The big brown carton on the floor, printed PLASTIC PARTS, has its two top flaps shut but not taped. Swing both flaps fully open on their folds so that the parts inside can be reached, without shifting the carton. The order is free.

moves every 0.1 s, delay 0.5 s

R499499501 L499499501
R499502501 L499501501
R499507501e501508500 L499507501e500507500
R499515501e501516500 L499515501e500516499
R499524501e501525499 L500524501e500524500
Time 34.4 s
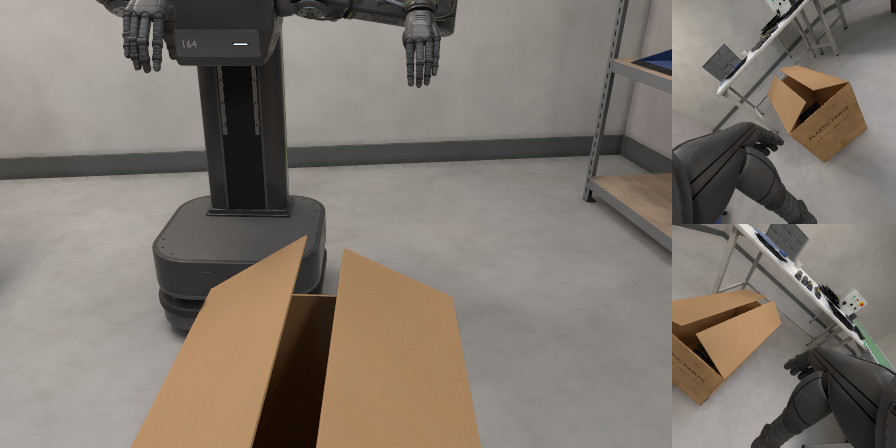C526 R432541488500600500495500400080t513490603i518589604m503590605r489590602l476588586e366485547 L536557533500600500505500600081t513510603i518411604m503410605r489410602l476412586e559539623

R500531501e500529498 L500530500e500528501
R500531501e500529498 L500531500e500527501
R499529501e501528499 L499529501e500527501
R499527501e501528500 L499528501e500527500
R499527501e500529500 L499526501e500528500
R499527501e500529500 L499527501e500528499
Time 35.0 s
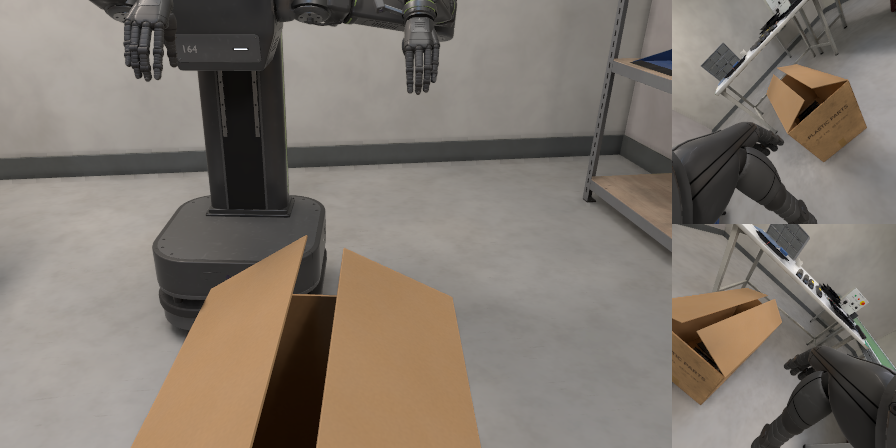C526 R432546488500600500495500400080t513490603i518589604m503590605r489590602l476588586e366492546 L536562533500600500505500600081t513510603i518411604m503410605r489410602l476412586e559545623

R499527500e501529500 L499526501e500528499
R499528501e501529500 L499528501e500529500
R500527501e501529500 L500527501e500529499
R500523501e501528500 L500523501e501528498
R500516501e501521501 L500516501e501522497
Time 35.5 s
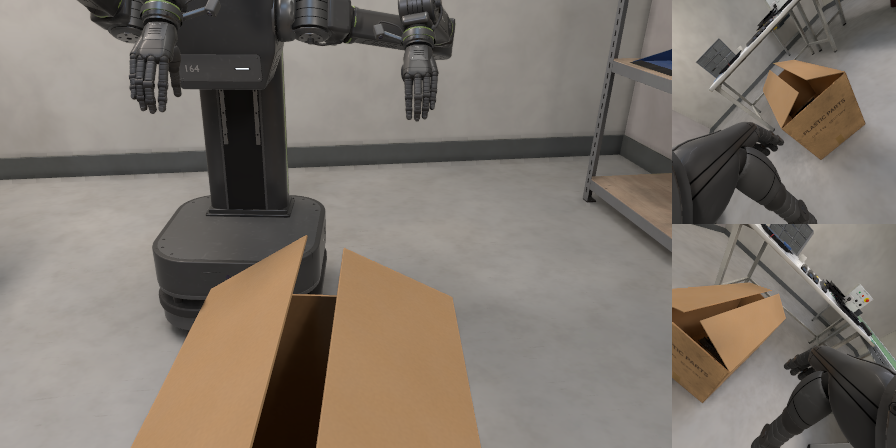C526 R432557488500600500495500400080t513490603i518589604m503590605r489590602l476588586e366501546 L536574533500600500505500600081t513510603i518411604m503410605r489410602l476412586e559554623

hold
L499502500
hold
hold
R499500500
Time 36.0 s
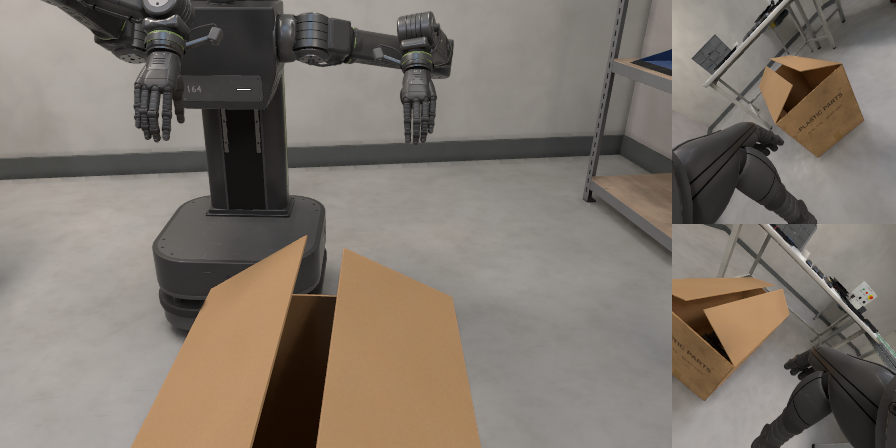C526 R432569488500600500495500400080t513490603i518589604m503590605r489590602l476588586e366513546 L536585533500600500505500600081t513510603i518411604m503410605r489410602l476412586e559565623

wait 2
L500500500
L501500498499498502500
L504501494497496504500e499506500
L507503489495494507500e497512496
L510505483494492509500e497517495
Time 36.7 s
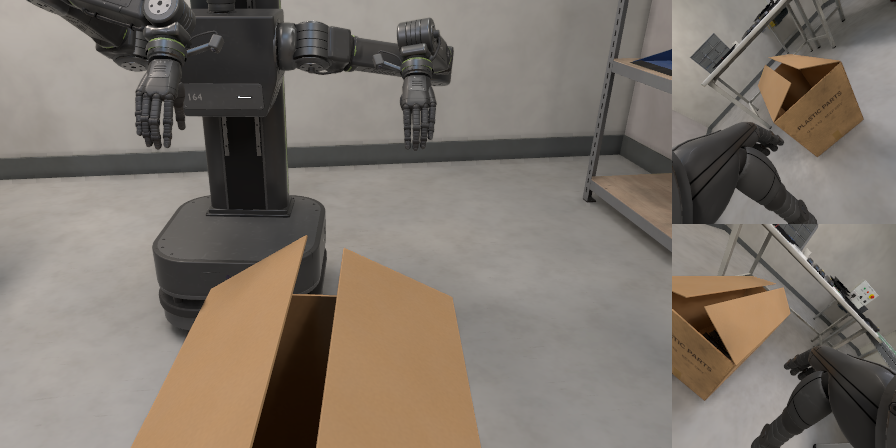C526 R432571488500600500495500400080t513490603i518589604m503590605r489590602l476588586e366515547 L536587533500600500505500600081t513510603i518411604m503410605r489410602l476412586e559569623

L511507478493489512500e496522491
L512509473491487514500e495525489
L513511467490486517500e494528486
L512513461489486519500e493530482
L509516455489486520500e491533476
L505518450488486521500e489534470
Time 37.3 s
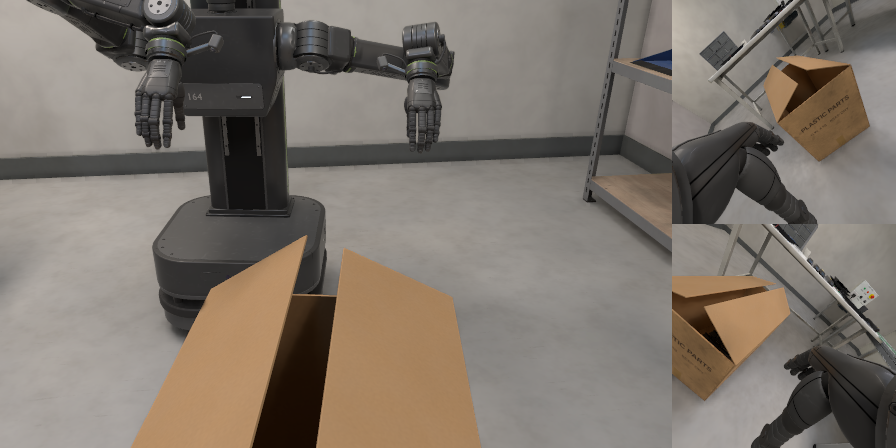C526 R432571488500600500495500400080t513490603i518589604m503590605r489590602l476588586e366515547 L537588529493600496500504600081t513510603i518411604m503410605r489410602l476412586e559571622

L499518444488487521500e487534463
L492517438488488521500e485531457
L483515432489490519500e483527450
L475511429489492518500e482522445
L466505426489494515500e480516441
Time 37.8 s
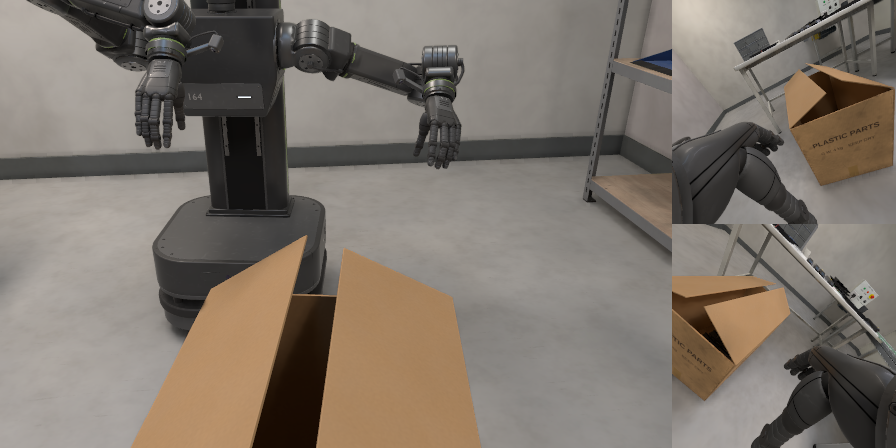C526 R432571488500600500495500400080t513490603i518589604m503590605r489590602l476588586e366515547 L542592515472594481479514597081t513510603i518411604m503410605r489410602l476412586e557582616

L460499426489496513500e480508439
L455492427489497510500e479500438
L452486430490499507500e479492438
L451480434490500504500e479485440
L453476439490500501500e479479444
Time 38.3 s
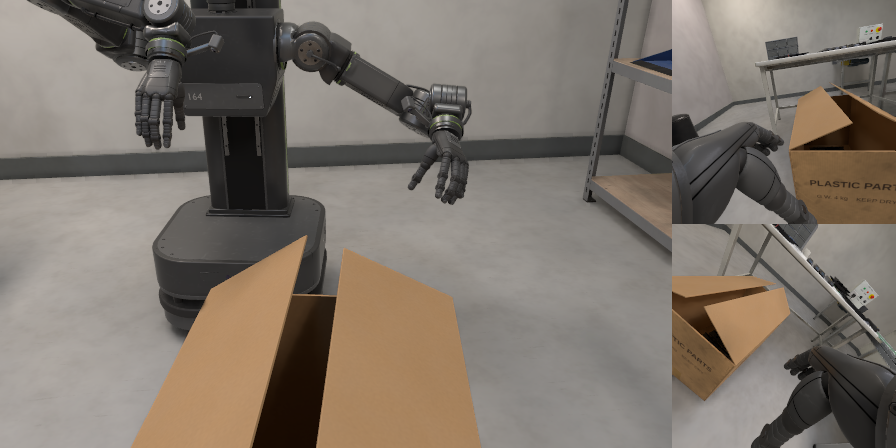C526 R432571488500600500495500400080t513490603i518589604m503590605r489590602l476588586e366515547 L538599489452579462460519590081t513510603i518411604m503410605r489410602l476412586e551594598

L456472446490500499500e480475449
L461469452490500497500e482472455
L467467459491500495500e483470460
L473467465492500494500e485470466
L479468472492500494500e487471472
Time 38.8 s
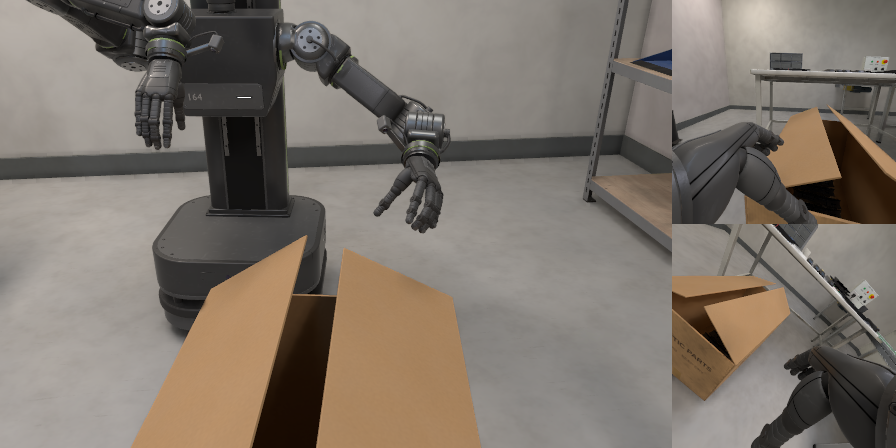C526 R432571488500600500495500400080t513490603i518589604m503590605r489590602l476588586e366515547 L521597460443566451454524585081t513510603i518411604m503410605r489410602l476412586e543594573

L484471478493500494500e489475478
L488476483494500495500e491479484
L492482488e493484488
L495488493497500498500e496490494
hold
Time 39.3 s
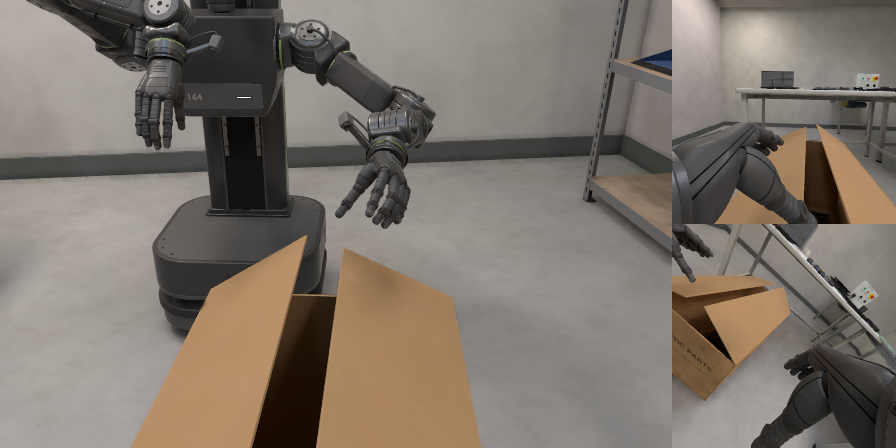C526 R432571488500600500495500400080t513490603i518589604m503590605r489590602l476588586e366515547 L506585440445562443456536582081t513510603i518411604m503410605r489410602l476412586e536583555

hold
hold
hold
hold
hold
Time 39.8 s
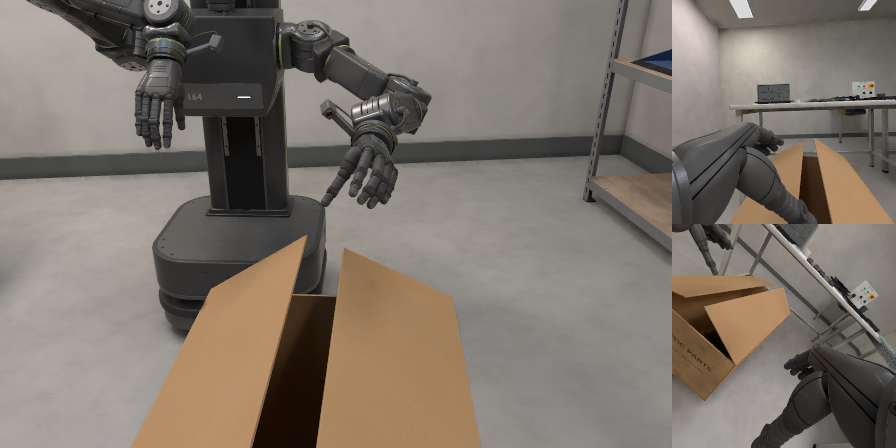C526 R432571488500600500495500400080t513490603i518589604m503590605r489590602l476588586e366515547 L501576432449561439459545579081t513510603i518411604m503410605r489410602l476412586e533574549

L499498502
hold
hold
L499498501
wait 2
R496498504 L500508501
R492496507 L500519502
R485493511 L500533502
R478490515 L498543502500499499500
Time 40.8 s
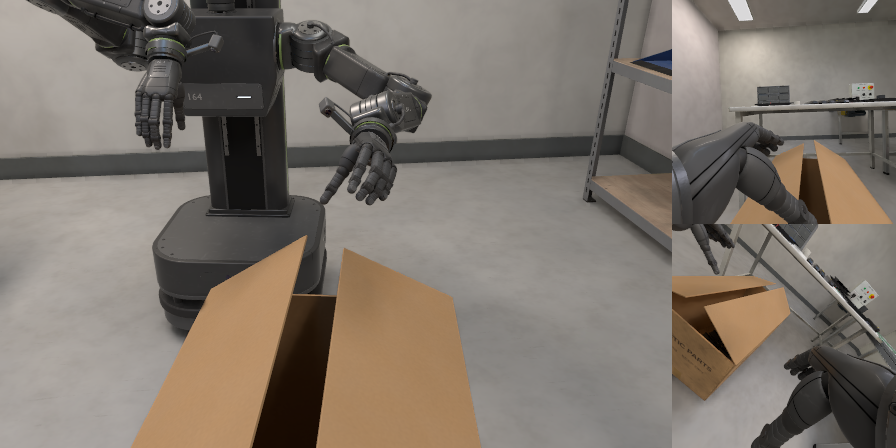C526 R432571488500600500495500400080t513490603i518589604m503590605r489590602l476588586e366515547 L501576432449560439459545579081t513510603i518411604m503410605r489410602l476412586e533574549

R473487519e476485518 L493548502
R470486522e474482523 L486548502
R470486522e474484523 L479542503
R472487521 L473535503
R477489517 L468522503
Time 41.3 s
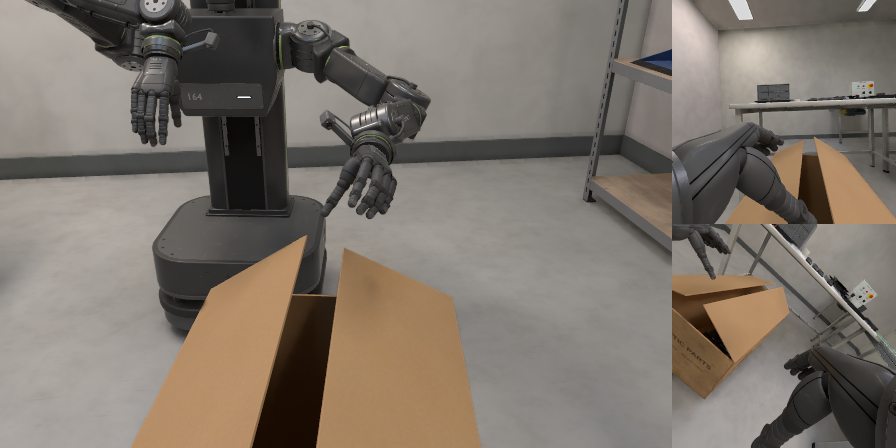C526 R429570490500600500495500400080t513490603i518589604m503590605r489590602l476588586e364514548 L501582432449560439459545579081t513510603i518411604m503410605r489410602l476412586e533576549

R483492512 L466509503
R490495508 L468492503
L470478503
R498499502 L467468504
L460463504499501500500
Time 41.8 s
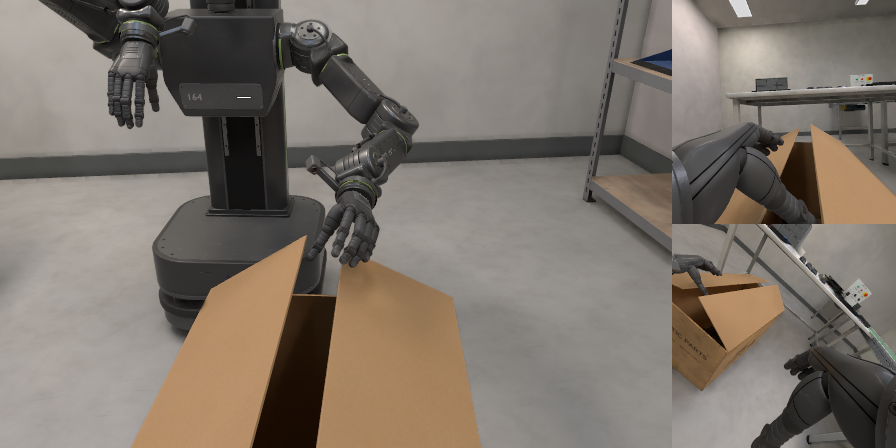C526 R418564498500600500495500400080t513490603i518589604m503590605r489590602l476588586e353509556 L494600433450561438458546579081t513510603i518411604m503410605r489410602l476412586e527587551

L451463505499503498500e482492485
L444465505500505495500e479488482
L438470506500506493500t501501500e476487481
L434477507500507492500
L432488508500508492500
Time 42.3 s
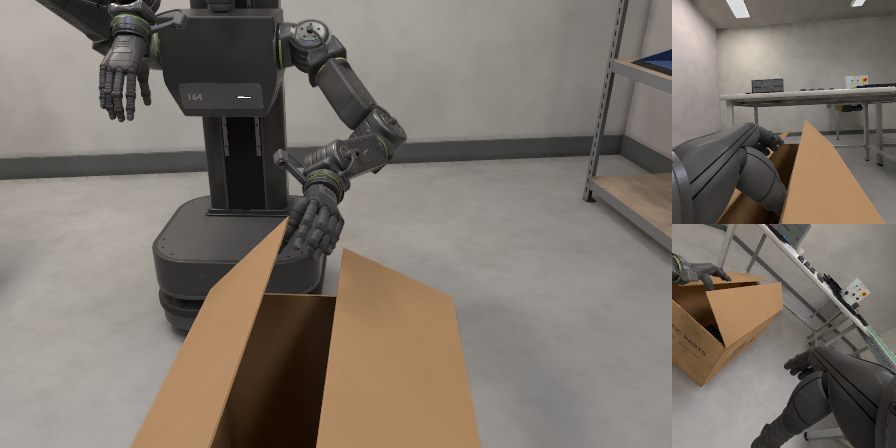C526 R415563500500600500495500400080t513490603i518589604m503590605r489590602l476588586e349508559 L480593434450561438459546579081t512510603i518411604m503410605r489410602l476412586e520592548

L431498508500509492500t502501500
L432510508500509492500
L434519507499509492500
L439529507499509492500t501501500e464503495
L444536507499509492500
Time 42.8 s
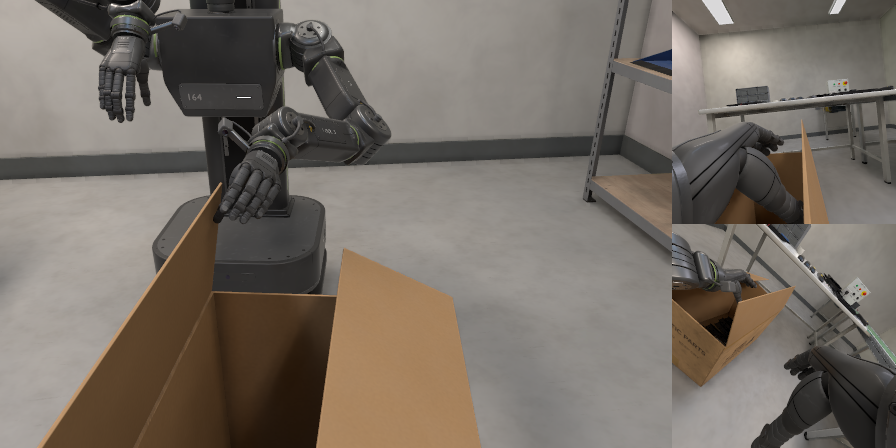C526 R415563500500600500495500400080t513490603i518589604m503590605r489590602l476588586e349508559 L458583436450564442468548581081t512510603i518411604m503410605r489410602l476412586e512588542

L453541507499509492500
L461542507499508493500
L471540505499507494500
R500499501 L479537504499506494500
L486531503499505495500t499500500
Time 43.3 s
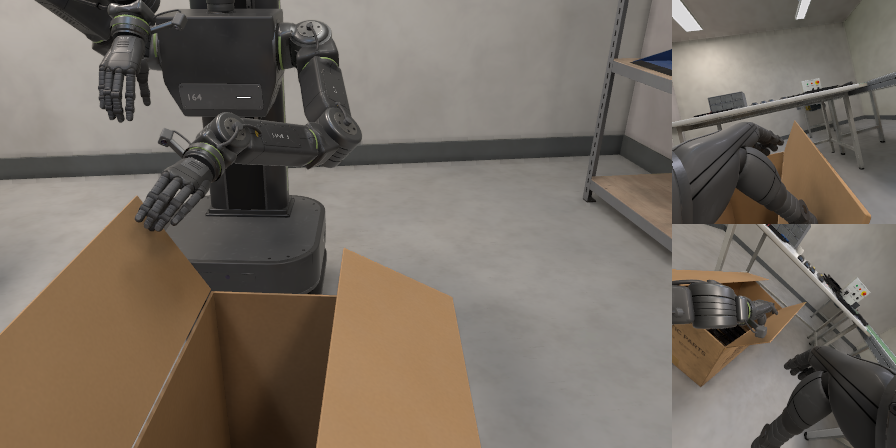C526 R415563500500600500495500400080t513490603i518589604m503590605r489590602l476588586e349508559 L432590438451570448484552584081t513511603i518411604m503410605r489410602l476412586e497588538

L491525503500504496500
L495515503
hold
hold
hold
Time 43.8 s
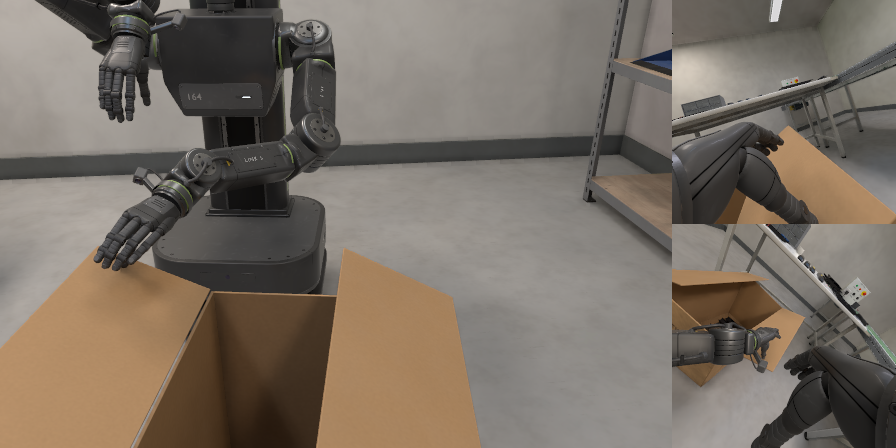C526 R415563500500600500495500400080t513490603i518589604m503590605r489590602l476588586e349508559 L418606440453574452498554584081t514511603i518411604m503410605r489410602l476412586e487591538

hold
hold
L501499500
hold
R500499501 L502499500
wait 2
R501499501
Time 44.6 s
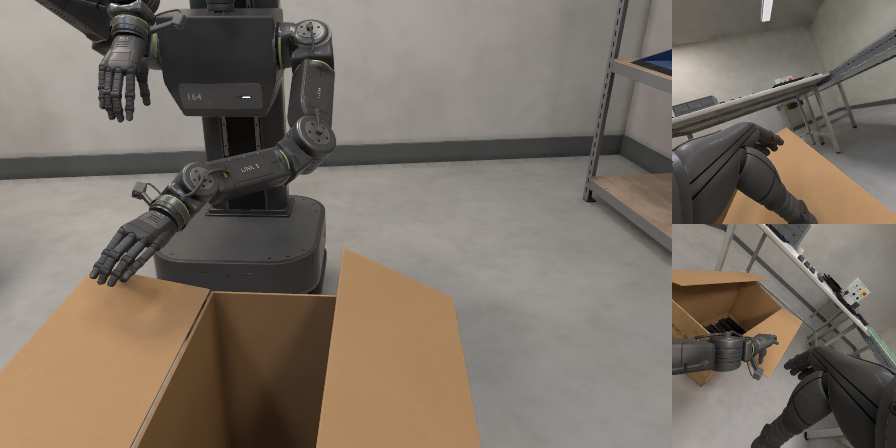C526 R415563500500600500495500400080t513490603i518589604m503590605r489590602l476588586e349508559 L416611441453575453501553585081t513511603i518411604m503410605r489410602l476412586e485592539

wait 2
R500499501 L504494500499500497500
L509488500498501494500
L518480499497501489500
L525474498497502484500e526476489
L532469497497503481500
L536467497497503478500
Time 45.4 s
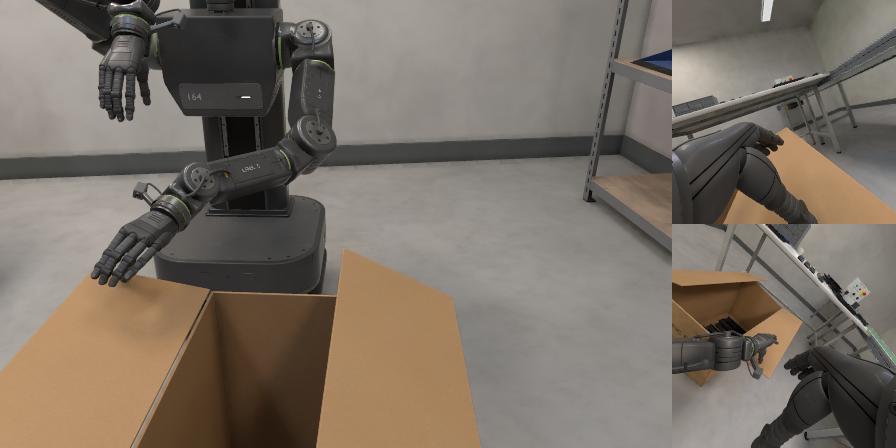C526 R415563500500600500495500400080t513490603i518589604m503590605r489590602l476588586e349508559 L416611441453575453501553585081t513511603i518411604m503410605r489410602l476412586e485592539

L539468497497503477500
L540469497497504477500
L542470496498504477500
L542472496498505477500
L543475496498505477500
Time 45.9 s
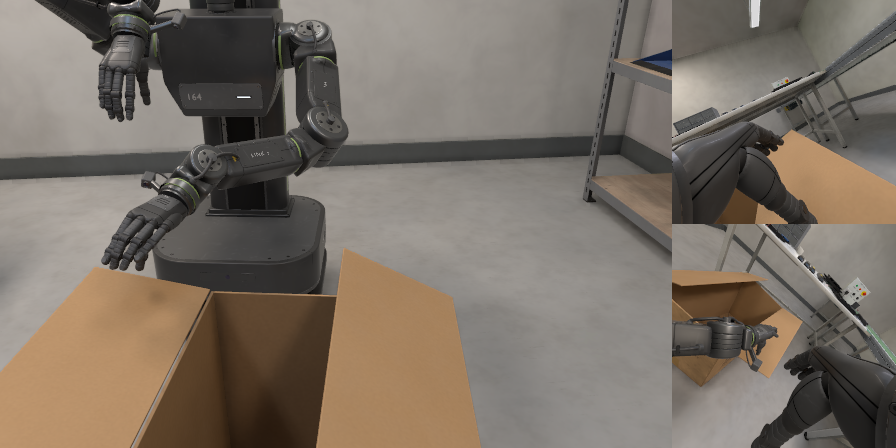C526 R415563500500600500495500400080t513490603i518589604m503590605r489590602l476588586e349508559 L424604440465580451511555582081t513511603i518411604m503410605r489410602l476412586e492586536

L544478496499505477500
L546481496499505477500e522471502
L547485496499505477500e521472503
L549492495499506477500e520479505
L550500495500506478500e518486506
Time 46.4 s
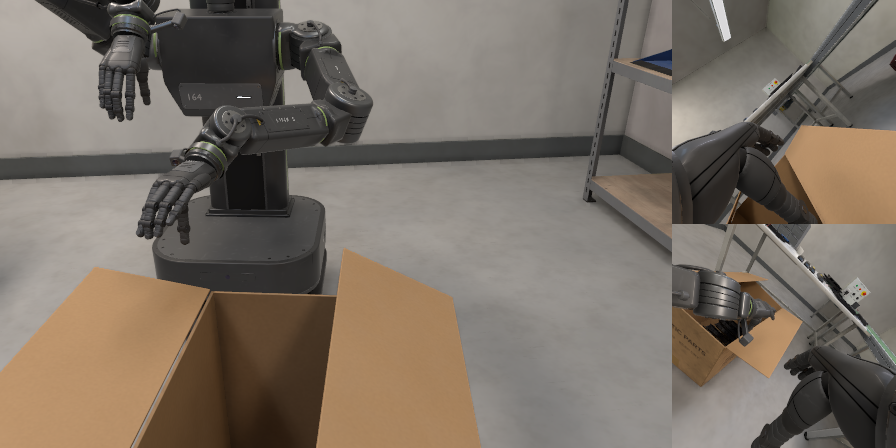C526 R415563500500600500495500400080t513490603i518589604m503590605r489590602l476588586e349508559 L441592438489585449533551579081t513511603i518411604m503410605r489410602l476412586e505573534

L548510496501506478500e516493507
L544520497501506479500e513498506
L539529497501506480500e510503506
L534533498501506482500e507505504
L526530499501505485500
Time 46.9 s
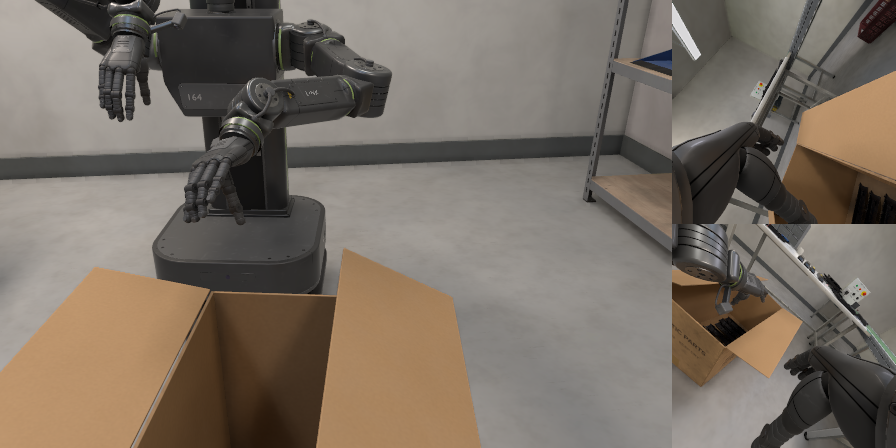C526 R415563500500600500495500400080t513490603i518589604m503590605r489590602l476588586e349508559 L460585436513584447554539575081t513511603i518411604m503410605r489410602l476412586e514562535

L519525500501504488500
L511516500500503493500
hold
hold
hold
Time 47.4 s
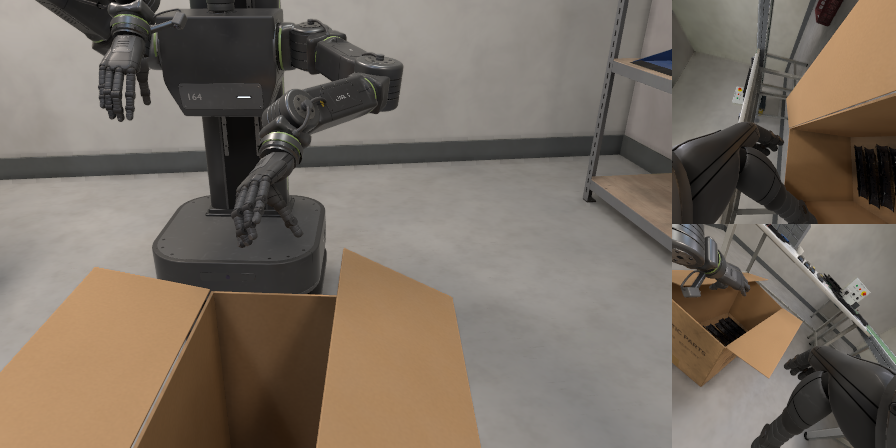C526 R415563500500600500495500400080t513490603i518589604m503590605r489590602l476588586e349508559 L478593434532578446569520570081t513511603i518411604m503410605r489410602l476412586e520561537

hold
hold
hold
L499499501
hold
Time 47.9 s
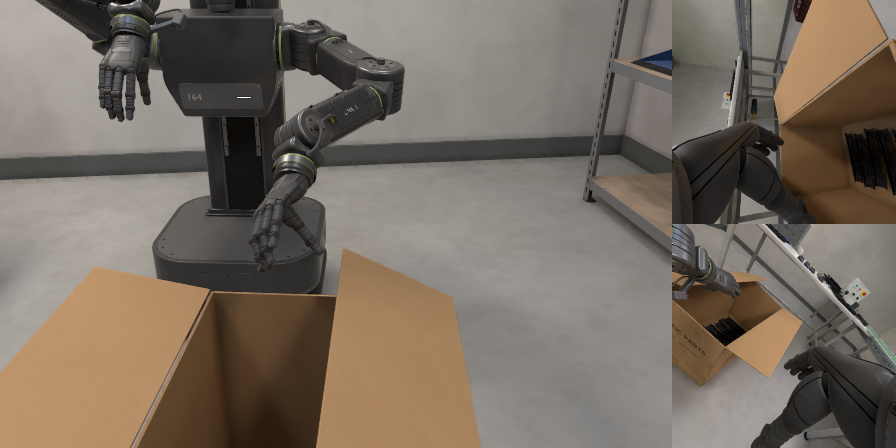C526 R415563500500600500495500400080t513490603i518589604m503590605r489590602l476588586e349508559 L484600434537575445573513567081t513511603i518411604m503410605r489410602l476412586e520563538

hold
L503507501
L508516501501500499500
L515526500
L522530499
L528525499500499500500
L532516499
L532501499
L530487499
L528472498
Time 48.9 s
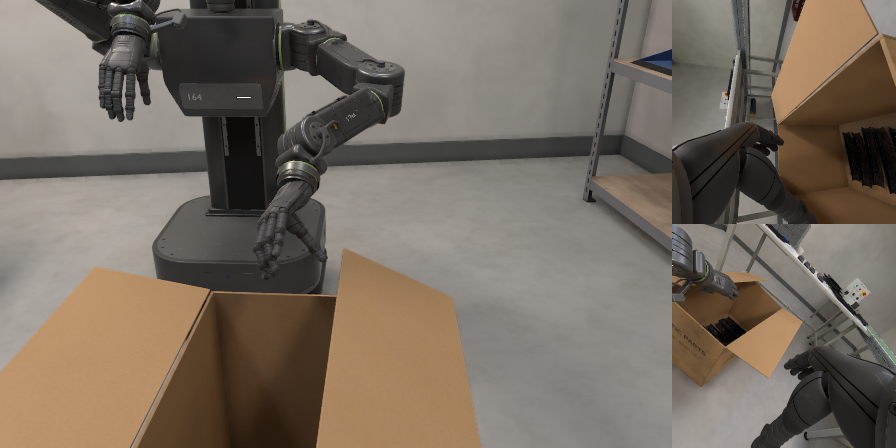C526 R415563500500600500495500400080t513490603i518589604m503590605r489590602l476588586e349508559 L486604434538575446573512567081t513511603i518411604m503410605r489410602l476412586e521564538

L528462498500499501500
L534457497499495502500
L540457496498491505500t499500500e510481504
L548462498497485507500
L553468502497482509500
